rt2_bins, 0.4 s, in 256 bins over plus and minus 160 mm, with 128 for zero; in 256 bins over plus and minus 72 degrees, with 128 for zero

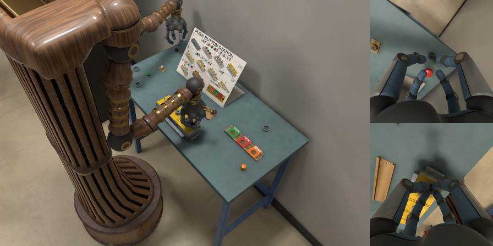R 388 -307 94, 0 0 -100, -94 35 0, 18, tips 0 -20 178, 18 -1 178, 1 18 179, -20 0 178. L 801 279 89, 0 0 -100, 25 97 0, 43, tips 0 31 179, 31 0 179, 0 -31 179, -31 0 179. Base. Camera -389 -1063 1458, 43 45 -78, 73 -68 1

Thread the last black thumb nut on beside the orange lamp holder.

0 128 128 120 128 128 128 250 128 129 127 128 128 128 128 128 128 128 128 128 128 128 128 128 128 128 199 128 128 128 128 128 128 128 128 128 128 128 128 128 128 128
